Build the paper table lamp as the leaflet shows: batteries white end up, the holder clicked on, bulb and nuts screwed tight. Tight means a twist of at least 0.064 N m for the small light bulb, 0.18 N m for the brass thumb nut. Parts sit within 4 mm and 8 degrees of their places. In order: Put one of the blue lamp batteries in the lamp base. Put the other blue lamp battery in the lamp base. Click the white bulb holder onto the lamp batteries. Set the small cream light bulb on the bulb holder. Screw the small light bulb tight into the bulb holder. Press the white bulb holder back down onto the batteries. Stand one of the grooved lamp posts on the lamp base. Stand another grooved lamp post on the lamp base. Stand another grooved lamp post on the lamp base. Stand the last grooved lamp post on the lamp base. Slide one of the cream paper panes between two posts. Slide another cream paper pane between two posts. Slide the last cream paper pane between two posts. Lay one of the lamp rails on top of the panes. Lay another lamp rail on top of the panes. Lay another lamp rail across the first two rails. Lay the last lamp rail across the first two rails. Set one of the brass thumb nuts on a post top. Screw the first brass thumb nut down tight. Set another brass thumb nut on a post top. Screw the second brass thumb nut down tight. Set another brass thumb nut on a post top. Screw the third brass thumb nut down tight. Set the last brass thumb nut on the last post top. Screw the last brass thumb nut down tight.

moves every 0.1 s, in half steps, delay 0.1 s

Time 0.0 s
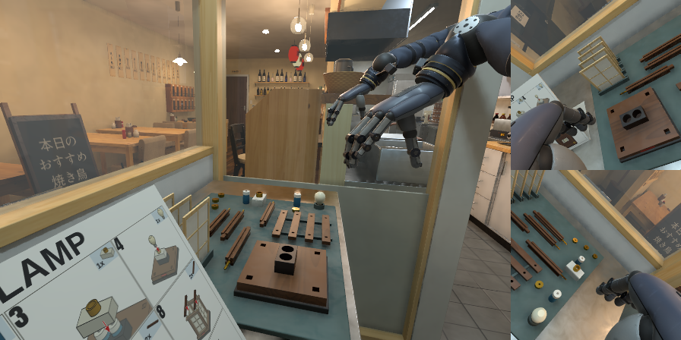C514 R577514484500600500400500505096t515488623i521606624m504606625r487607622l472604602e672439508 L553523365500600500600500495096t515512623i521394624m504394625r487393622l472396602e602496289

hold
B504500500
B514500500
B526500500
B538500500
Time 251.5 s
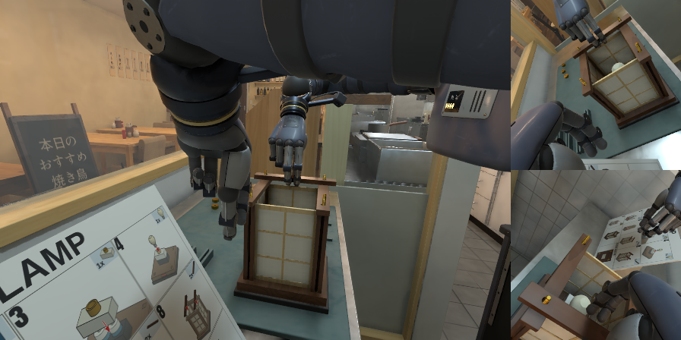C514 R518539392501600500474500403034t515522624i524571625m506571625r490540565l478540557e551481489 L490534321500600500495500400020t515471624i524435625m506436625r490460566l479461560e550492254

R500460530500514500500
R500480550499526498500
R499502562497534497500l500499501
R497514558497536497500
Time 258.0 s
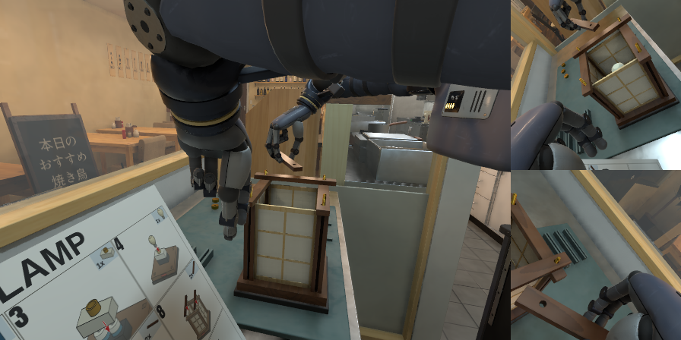C514 R515532417500600500402500479017t514530624i524561626m506562625r490542556l478541551e565482500 L490534321500600500495500400020t515471624i524435625m506436625r490460566l479461560e550492254

R493478426500464500500
R493488426500462500500e452490462 Le500500500
R493494426500462500500e452488462
R493498426498464501500
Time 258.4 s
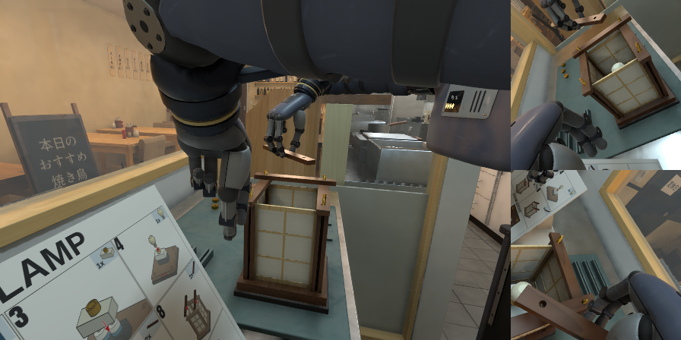C514 R514526401500600501412501452017t515529624i524560626m506561625r490543556l478541551e554480492 L490534321500600500495500400020t515471624i524435625m506436625r490460566l479461560e550492254

R493498424498464501500
R495500425497464499500
R494500428497464499500
R493500431498464501500
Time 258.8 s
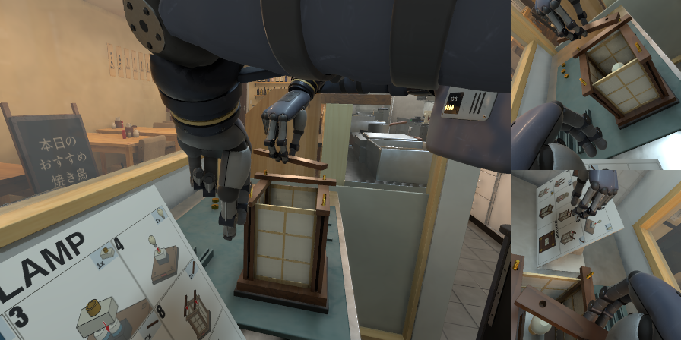C514 R513526385500600500429500429017t515529624i524560626m506561625r490543556l478541551e544480481 L490534321500600500495500400020t515471624i524435625m506436625r490460566l479461560e550493254

R493500435498464501500
R495500439497464499500
R494502442497464497500
R493508446497464497500e478506455
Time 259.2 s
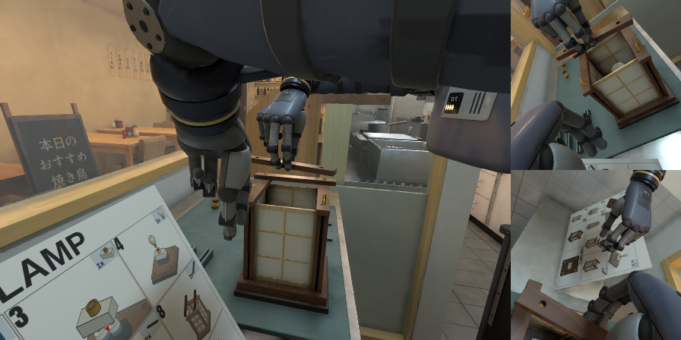C514 R511526370501600500452500413017t515529624i524560626m506561625r490543556l478541551e537481470 L490534321500600500495500400020t515471624i524435625m506436625r490460566l479461560e550493254

R495524460497474499500
R498536475498484501500
R500528489498492501500
Ri497487495m500493497
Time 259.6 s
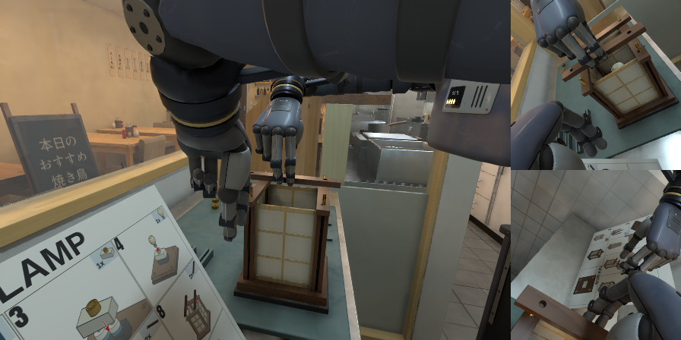C514 R510531360502600499471499404017t515529624i524560626m506561625r490543556l478541551e533484462 L490534321500600500495500400020t515471624i524435625m506436625r490460566l479461560e550491254

hold
hold
hold
R500500500
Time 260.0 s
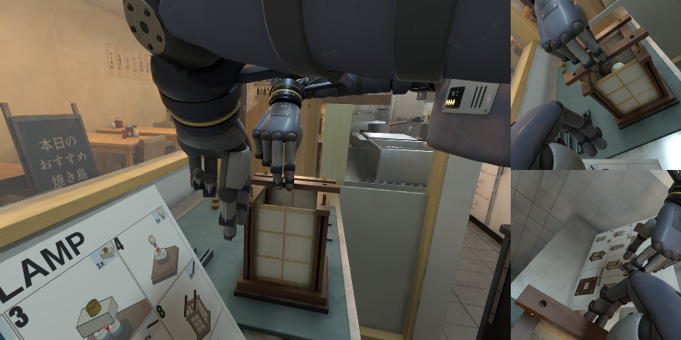C514 R510532360502600498472498404017t515529624i523560626m506561625r490543556l478541551e533485462 L490534321500600500495500400020t515471624i524435625m506436625r490460566l479461560e550491254

R500502500
R502504499501500497500
R504504498
R502506499
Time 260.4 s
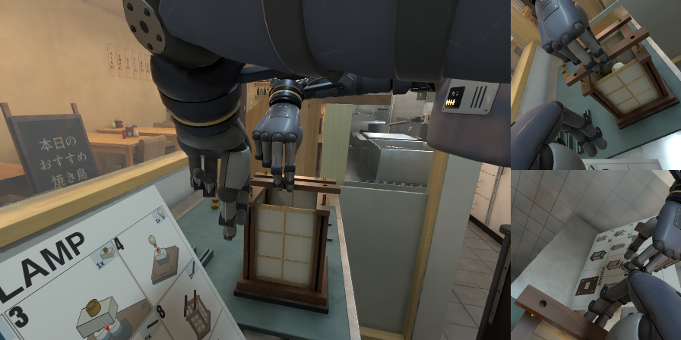C514 R510532360503600498471499404017t515529624i523560626m506561625r490543556l478541551e533485462 L490534321500600500495500400020t515471624i524435625m506436625r490460566l479461560e550491254

R500508500
R500508500
R500508500
R500508500
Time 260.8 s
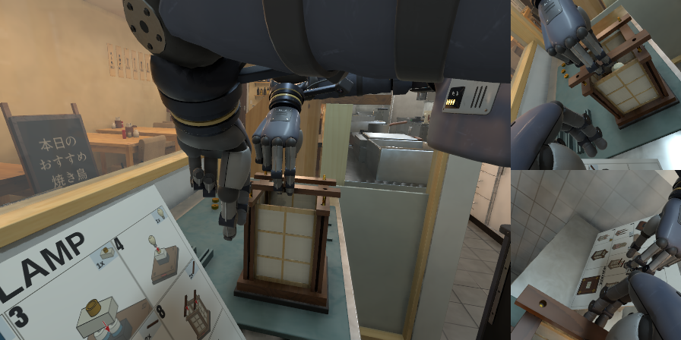C514 R510534360503600498471499404017t515529624i523560626m506561625r490543556l478541551e533486462 L490534321500600500495500400020t515471624i524435625m506436625r490460566l479461560e550491254

R502506499
hold
hold
hold
R500508500 Le498510501
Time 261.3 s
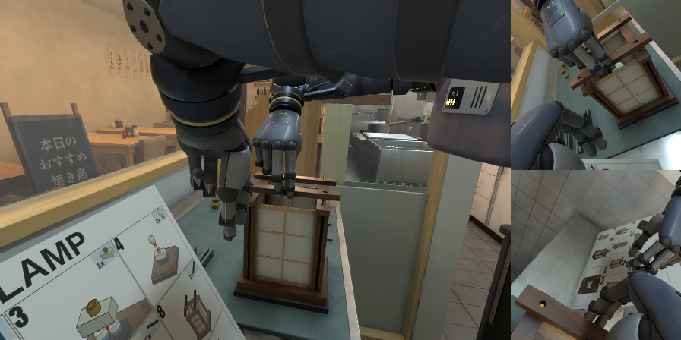C514 R510535360503600498471499404017t515529624i523560626m506561625r490543556l478541551e533487462 L490534321500600500495500400020t515471624i524435625m506436625r490460566l479461560e550491254

R500516500
R500516500
R498512501
R501510502
